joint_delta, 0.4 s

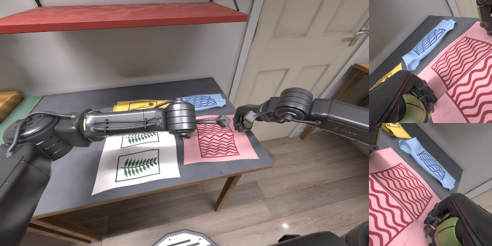R joints 79 82 -80 128 -117 62 -135, 426 -303 14, 2 0 -100, 99 14 2, 0, tips 16 44 121, 21 58 124, 4 60 124, -12 56 122, -28 58 109. L joints 85 6 -86 106 48 -91 85, 431 -99 13, 1 -2 -100, -98 22 -2, 0, tips 15 -50 118, 21 -56 123, 4 -55 123, -13 -57 121, -28 -58 109. Torso joints 275. Base. Head -12 45. Camera 101 -18 426, 69 -14 -71, -21 -98 0

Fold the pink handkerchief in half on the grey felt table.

R500501500500501499499500t502513495i500490497m500492498r500499500l500499500 L500499501499501500500503t501509505i500499501m500497503r501502500l501501500 B500500500
